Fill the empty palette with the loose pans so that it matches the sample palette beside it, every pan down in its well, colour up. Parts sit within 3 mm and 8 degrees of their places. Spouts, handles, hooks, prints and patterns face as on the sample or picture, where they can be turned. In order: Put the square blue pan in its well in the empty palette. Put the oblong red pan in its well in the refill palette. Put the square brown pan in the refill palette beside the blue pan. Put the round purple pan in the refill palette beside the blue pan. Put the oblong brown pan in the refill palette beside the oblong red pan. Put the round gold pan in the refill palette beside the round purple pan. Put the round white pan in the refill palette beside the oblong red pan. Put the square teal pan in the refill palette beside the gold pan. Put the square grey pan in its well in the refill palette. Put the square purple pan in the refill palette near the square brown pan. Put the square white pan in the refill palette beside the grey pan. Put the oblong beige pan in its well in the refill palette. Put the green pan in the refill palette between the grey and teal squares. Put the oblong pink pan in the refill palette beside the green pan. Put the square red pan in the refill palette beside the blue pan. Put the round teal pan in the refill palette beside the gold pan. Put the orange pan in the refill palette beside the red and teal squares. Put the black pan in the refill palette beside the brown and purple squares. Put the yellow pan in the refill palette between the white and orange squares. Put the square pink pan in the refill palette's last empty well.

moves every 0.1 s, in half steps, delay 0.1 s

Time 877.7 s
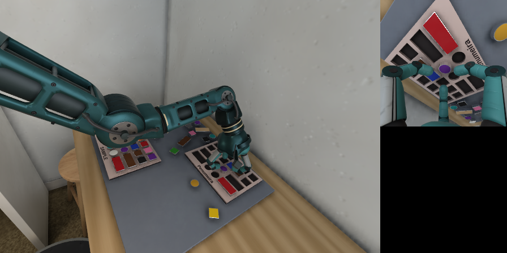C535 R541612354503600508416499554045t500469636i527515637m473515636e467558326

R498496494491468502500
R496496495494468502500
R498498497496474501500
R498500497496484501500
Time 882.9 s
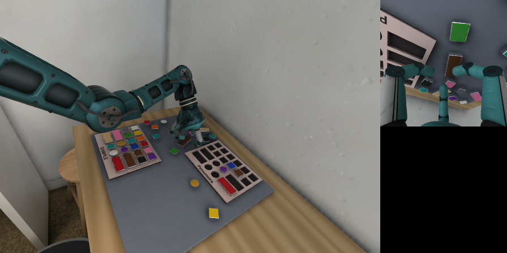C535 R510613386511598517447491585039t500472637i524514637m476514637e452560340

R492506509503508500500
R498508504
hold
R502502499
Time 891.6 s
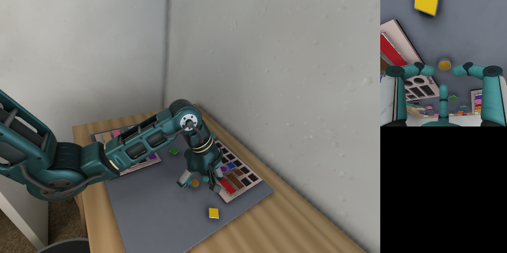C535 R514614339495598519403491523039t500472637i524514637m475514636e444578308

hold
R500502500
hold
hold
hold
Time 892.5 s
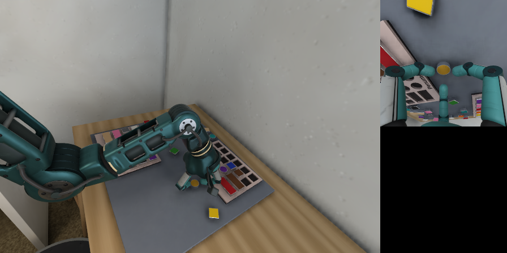C535 R515617340495598518403490523039t500472637i524514637m475514636e443579307

hold
hold
Rt500504500i497499500m502499500
Rt500510500i493496500m507496500
Rt500512500i489494500m510494500
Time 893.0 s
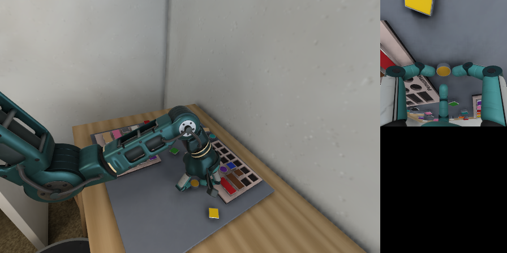C535 R515618340495598518403491523036t500474637i523513637m476514636e443579307

Rt500506500i493496500m507496500
Rt500499498i497498497m500500499
Rt500499496
hold
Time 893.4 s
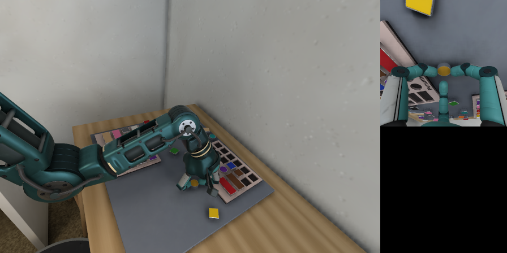C535 R515618339495598518403491523028t500477638i520512638m483510636e443579307

hold
R500494500t500504499i497498498m501499499
R500486500
R500476500
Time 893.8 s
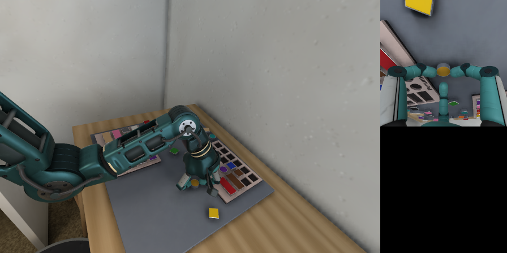C535 R515617340495598518403490523029t500476636i520512636m481511635e443579307

R502472503500498500500
R510472513500494500500
R521478524500490500500
R539486548500482500500
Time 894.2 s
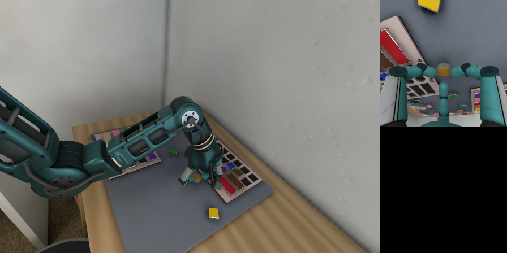C535 R516612341494598518403491520028t500477637i520512636m482510635e445578308

R557494570500474500500
R565498581500470500500
R564500577500472500500
R547500557502478499500
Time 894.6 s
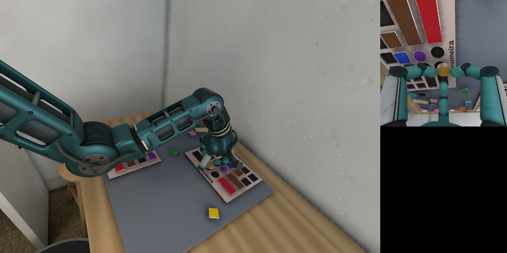C535 R528610356490598516401490502028t500477637i520512636m482510635e457570316

R530504535502484499500
R514514515
R504520505
R500518500
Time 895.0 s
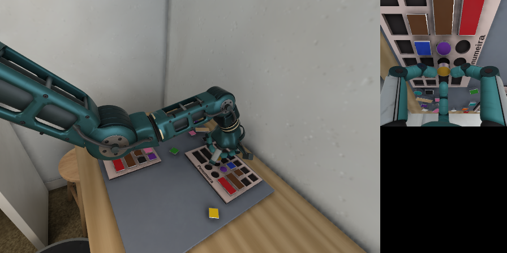C535 R533612362489598515401490492028t500477637i520512636m482510635e465562321

R500512500
hold
hold
hold
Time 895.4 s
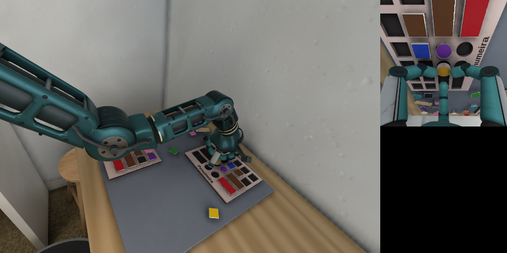C535 R533614362489598516401490492028t500477637i520512636m482510635e464563321

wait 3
R500502497503500500500
R500504497
R500508497i497497499
R500510500
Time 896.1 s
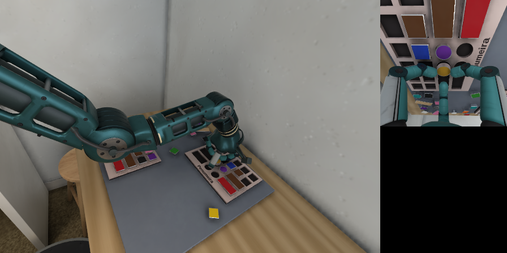C535 R533615362489598517401490492028t500477637i520512636m482510635e464563321

R500508500
R500504500
Ri497497498
Ri497497498
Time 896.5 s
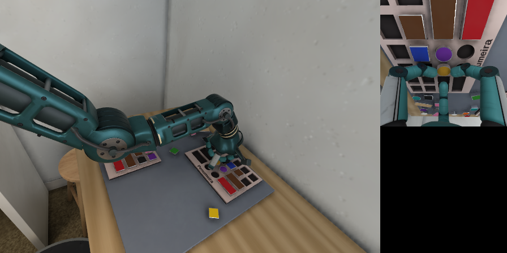C535 R533616362489598517401490492028t500477637i521512637m482510635e464563320

Ri497497498
Ri497497498
Ri497497498
Rt500502499i497497498
Rt500501500i499499500
R500496500t500499500i501500500
R500488500t500498500i501501500m499501500
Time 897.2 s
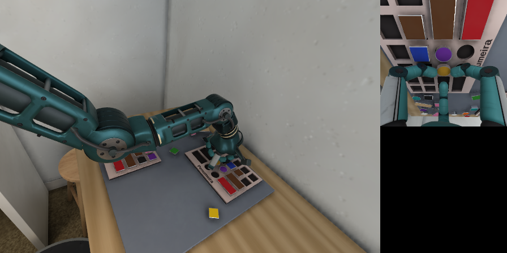C535 R533616362489598517401490492028t500477637i521512637m482510635e464563320

R498482501t500497500i502501500m498501500
R493484508500504500500t500495500i504502500m494503501
R483488518500510500500
R468494534500518500500i502501499
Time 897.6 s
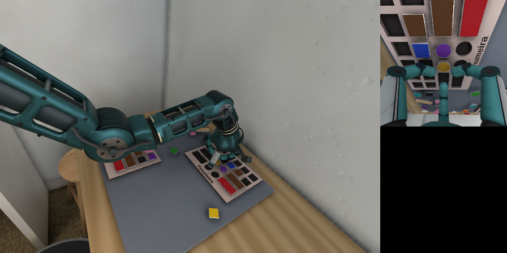C535 R533613363489598517401490493033t500474637i522513637m480511635e464563321

R453496551500524500500m498501501
R442498565498526501500
R435500573498526501500m499501501
R432500575498526501500
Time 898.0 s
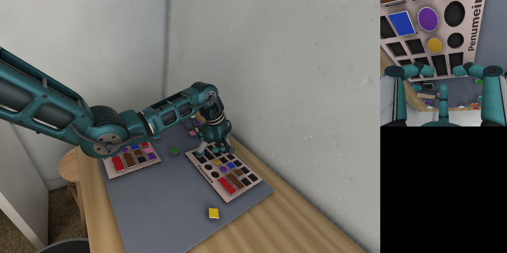C535 R524612373492598518401490509039t500471637i524514636m476514636e458565326

R432500575500526500500
R432500575500528500500
R432500575498528501500
R432500575500526500500
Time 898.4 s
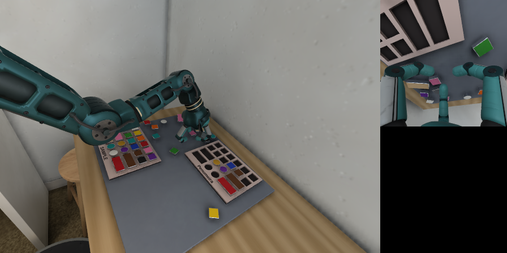C535 R509613389496598519405490529040t500471637i524514636m476514637e451565335

R432500575500526500500
R432500575500526500500
R435498576500526500500
R438500568500526500500
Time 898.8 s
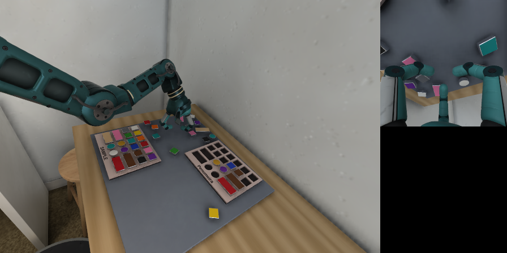C535 R495613405500598519412491547040t500471637i524514636m476514637e445559346

R448502557500526500500
R463506541501520502500
R478506524501514502500
R490508510
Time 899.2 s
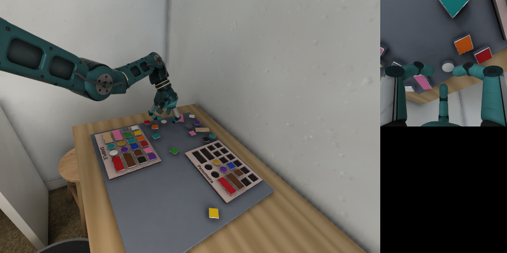C535 R484613417504598519422491562040t500471637i524514636m476514637e441550357

R497508502
hold
hold
hold
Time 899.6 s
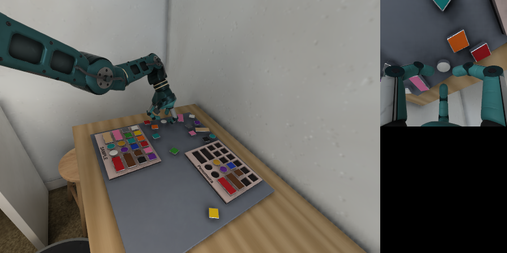C535 R482615419504598519424490564040t500471637i524514636m476514637e441548359

R500500500
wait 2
R501510502
R501520502
R500518500
R500508500
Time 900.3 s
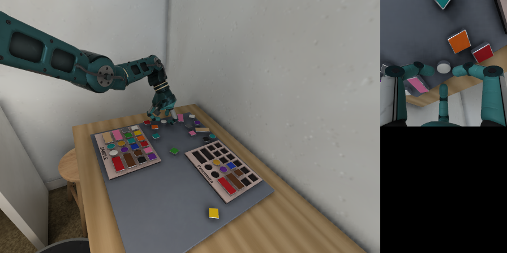C535 R483617419504598519424490564040t500471637i524514636m476514637e441546360

R500502500
hold
hold
Rt500504500i498499500m503499500
Rt500509500i493496500m507496500
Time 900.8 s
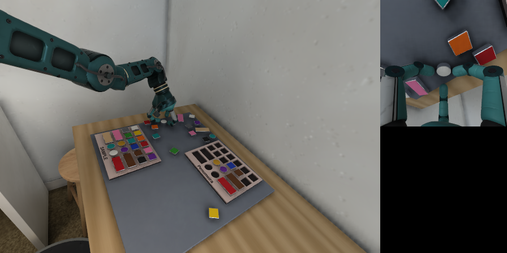C535 R483618419504598519424490564040t500471637i524514636m476514637e441546360

Rt500512500i490494500m511494500
Rt500505500i495497500m505497500
Rt500499497i498499497m500500498
hold
